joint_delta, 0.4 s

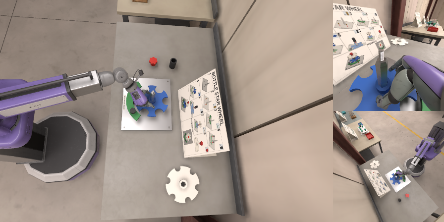R joints -16 87 107 -44 -62 117, 765 86 81, 56 15 -82, 23 -97 -1, 47, tips 15 1 122, 15 90 122, 6 36 86, -9 31 77, -18 32 67. Torso joints 587. Base. Camera 702 -308 1054, 14 31 -94, 99 -9 12

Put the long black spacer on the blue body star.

R477549443526482440497t500504500i500501500m500501501r500500502l500501503 B500500500
